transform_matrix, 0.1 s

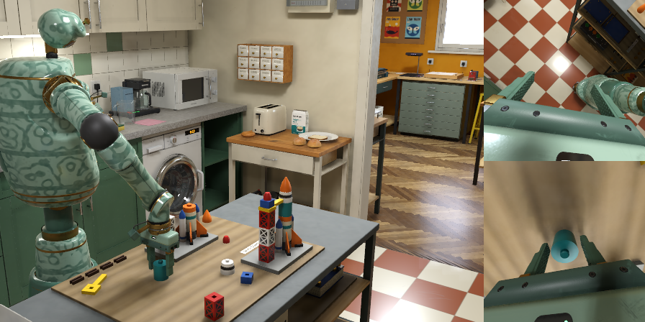R 228 -486 41, -1 0 -100, -50 87 0, 60. L 264 443 271, 43 -25 -87, -51 -86 0, 110. Base. Camera -153 -1830 759, 42 87 -27, 90 -43 0
right matrix: -0.869 -0.495 -0.005 0.228 -0.495 0.869 0.002 -0.486 0.004 0.005 -1.000 0.041; gripper: 0.060
left matrix: 0.747 -0.505 0.432 0.264 -0.439 -0.863 -0.249 0.443 0.498 -0.003 -0.867 0.271; gripper: 0.110
base: 0.000 0.000 0.000

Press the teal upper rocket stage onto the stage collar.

right matrix: -0.869 -0.495 -0.004 0.228 -0.495 0.869 0.001 -0.486 0.003 0.003 -1.000 0.038
left matrix: 0.747 -0.505 0.432 0.264 -0.439 -0.863 -0.250 0.443 0.499 -0.003 -0.867 0.271
